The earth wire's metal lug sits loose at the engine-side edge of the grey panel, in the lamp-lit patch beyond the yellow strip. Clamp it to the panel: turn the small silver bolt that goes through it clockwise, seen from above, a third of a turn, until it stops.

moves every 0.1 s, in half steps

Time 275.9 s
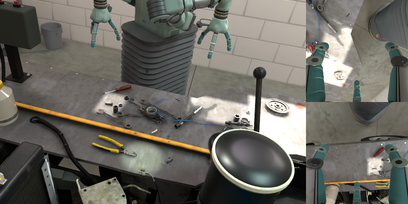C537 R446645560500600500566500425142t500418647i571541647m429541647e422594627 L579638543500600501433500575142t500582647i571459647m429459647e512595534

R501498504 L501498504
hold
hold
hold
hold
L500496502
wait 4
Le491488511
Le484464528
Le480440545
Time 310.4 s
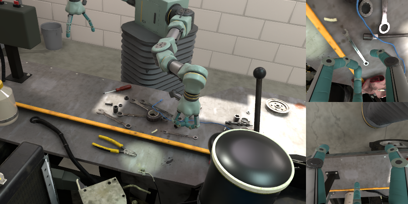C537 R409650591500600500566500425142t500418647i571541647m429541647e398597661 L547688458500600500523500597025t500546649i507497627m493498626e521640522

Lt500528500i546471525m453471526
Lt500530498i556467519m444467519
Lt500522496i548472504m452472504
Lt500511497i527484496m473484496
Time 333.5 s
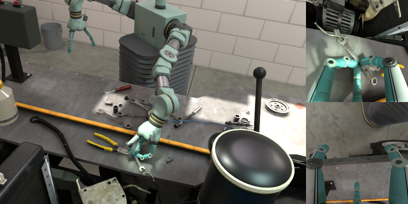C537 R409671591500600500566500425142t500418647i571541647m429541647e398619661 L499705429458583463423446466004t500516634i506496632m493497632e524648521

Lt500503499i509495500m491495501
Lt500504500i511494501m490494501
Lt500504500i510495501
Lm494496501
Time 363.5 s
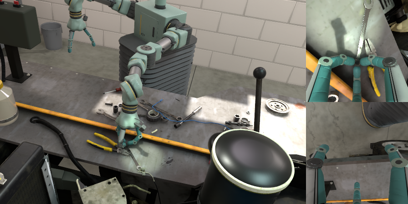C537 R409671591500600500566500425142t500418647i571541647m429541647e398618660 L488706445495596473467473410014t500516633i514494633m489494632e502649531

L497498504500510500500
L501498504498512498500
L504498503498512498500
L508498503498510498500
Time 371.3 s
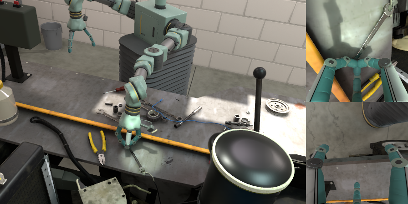C537 R409671591500600500566500425142t500418647i571541647m429541647e398619660 L489705442491596474505475403000t500508632i506497633m493497634e511649526

Li497501498
hold
L503496506t500499499
Lm505503496
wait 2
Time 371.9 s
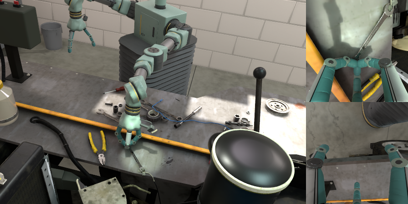C537 R409671591500600500566500425142t500418647i571541647m429541647e398619660 L489705442492596475505475403000t500508632i506497633m493497634e511649526

hold
L503494508m504502497
L501488508
L501480508
L501476506i497501498
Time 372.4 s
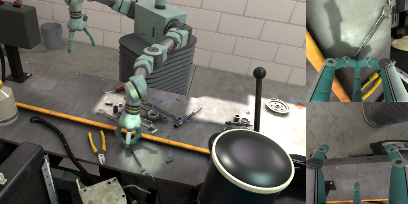C537 R409671591500600500566500425142t500418647i571541647m429541647e398618660 L489704442492596474505475403000t500508632i506497633m493497634e510649526

L503480506
hold
hold
hold
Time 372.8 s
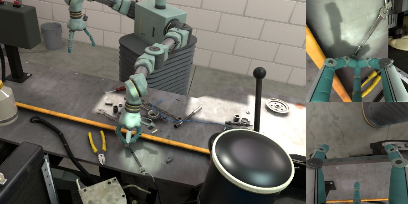C537 R409671591500600500566500425142t500418647i571541647m429541647e398618660 L489702442492596474504475403000t500508632i506497633m493497634e511647526

L501490508496504499500
L503482506493508495500t500507505i506496504m495497503
L502478502489512493500t500524513i524486512m477487511
L508476497489512491500t500537514i535479514m470483511
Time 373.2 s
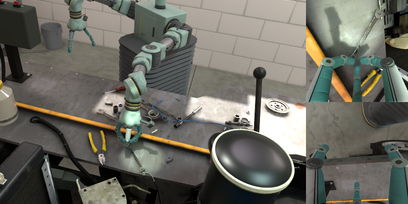C537 R409671591500600500566500425142t500418647i571541647m429541647e398618660 L490700441493595471500471404026t500522641i518490641m483491641e508647528

L507478493487514490500t500533509i532481510m468481509
L511480490487514490500t500520502i520488503
L509482489487514490500t500508500
L511484489487514490500i502499499
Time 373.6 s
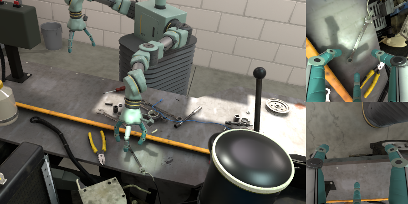C537 R409671591500600500566500425142t500418647i571541647m429541647e398618660 L491698439495594466491465407082t500548647i543475647m458476647e505646529

L510486487487514490500t500502500
L510486487487514490500
L510488487487514490500
L508488487487514492500
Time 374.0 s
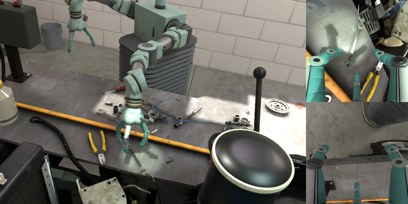C537 R409671591500600500566500425142t500418647i571541647m429541647e398618660 L493696435498591458480459411084t500550647i543475646m456475647e503646530

L510488485487514492500
L510488485487514492500
L510490485487514490500
L510490485487514490500
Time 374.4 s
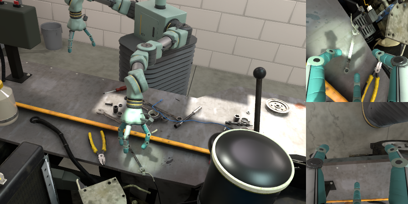C537 R409671591500600500566500425142t500418647i571541647m429541647e398618660 L494694432499588452471454416084t500550647i543475646m456475647e503646531

L510490485487514490500
L512490484487514490500
L512492484487514490500
L512494484487514492500
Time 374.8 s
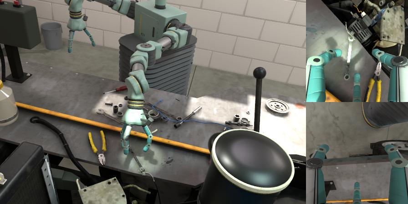C537 R409671591500600500566500425142t500418647i571541647m429541647e398618660 L495693428500584446462450423084t500550647i543475646m456475647e502647531

L512494482487514492500
L512496482487514492500
L510500485487516490500
L510502487487514490500
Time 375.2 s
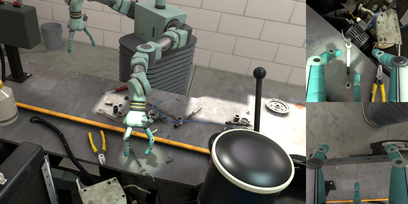C537 R409671591500600500566500425142t500418647i571541647m429541647e398618660 L497693425499580440453447430084t500550647i543475646m456475647e502648531

L507502493489510493500
hold
hold
hold
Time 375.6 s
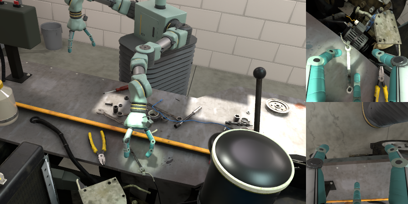C537 R409671591500600500566500425142t500418647i571541647m429541647e398618660 L498694423499578437449445434084t500550647i543475646m456475647e501649532

hold
hold
L501496504
L498496502
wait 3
